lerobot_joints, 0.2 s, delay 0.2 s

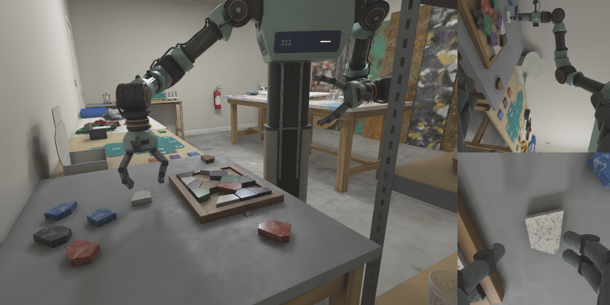R joints -8 53 87 54 -81 75, 381 -531 60, -1 1 -100, 22 -98 -1, 65, tips 0 -42 145, 12 41 147, -12 41 147. L joints -41 11 134 89 -83 92, 202 28 252, 0 -99 -15, -4 -15 99, 126, tips 0 75 145, 12 -74 147, -12 -74 147. Torso joints 859. Base. Camera 1082 -313 328, -96 3 -27, 4 100 -3
{"right_j1.pos": -7.5, "right_j2.pos": 53.3, "right_j3.pos": 86.8, "right_j4.pos": 54.4, "right_j5.pos": -80.9, "right_j6.pos": 74.7, "right_grip.pos": 52, "right_thumb_x.pos": 0.0, "right_thumb_y.pos": -41.7, "right_thumb_z.pos": 145.5, "right_index_x.pos": 11.5, "right_index_y.pos": 40.9, "right_index_z.pos": 146.7, "right_middle_x.pos": -11.5, "right_middle_y.pos": 40.9, "right_middle_z.pos": 146.7, "left_j1.pos": -41.1, "left_j2.pos": 11.0, "left_j3.pos": 134.4, "left_j4.pos": 89.3, "left_j5.pos": -82.6, "left_j6.pos": 91.7, "left_grip.pos": 100, "left_thumb_x.pos": 0.0, "left_thumb_y.pos": 75.1, "left_thumb_z.pos": 145.5, "left_index_x.pos": 11.5, "left_index_y.pos": -74.1, "left_index_z.pos": 146.5, "left_middle_x.pos": -11.5, "left_middle_y.pos": -74.1, "left_middle_z.pos": 146.5, "t1.pos": 858.6, "forward.pos": 0.0, "left.pos": 0.0, "turn_left.pos": 0.0}

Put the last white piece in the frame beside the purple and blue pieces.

{"right_j1.pos": -3.9, "right_j2.pos": 50.4, "right_j3.pos": 81.1, "right_j4.pos": 51.5, "right_j5.pos": -80.5, "right_j6.pos": 69.1, "right_grip.pos": 52, "right_thumb_x.pos": 0.0, "right_thumb_y.pos": -41.2, "right_thumb_z.pos": 145.5, "right_index_x.pos": 11.5, "right_index_y.pos": 40.7, "right_index_z.pos": 146.7, "right_middle_x.pos": -11.5, "right_middle_y.pos": 41.5, "right_middle_z.pos": 146.7, "left_j1.pos": -41.1, "left_j2.pos": 10.9, "left_j3.pos": 134.4, "left_j4.pos": 89.3, "left_j5.pos": -82.6, "left_j6.pos": 91.7, "left_grip.pos": 100, "left_thumb_x.pos": 0.0, "left_thumb_y.pos": 75.1, "left_thumb_z.pos": 145.4, "left_index_x.pos": 11.5, "left_index_y.pos": -74.1, "left_index_z.pos": 146.5, "left_middle_x.pos": -11.5, "left_middle_y.pos": -74.1, "left_middle_z.pos": 146.5, "t1.pos": 858.6, "forward.pos": 0.0, "left.pos": 0.0, "turn_left.pos": 0.0}
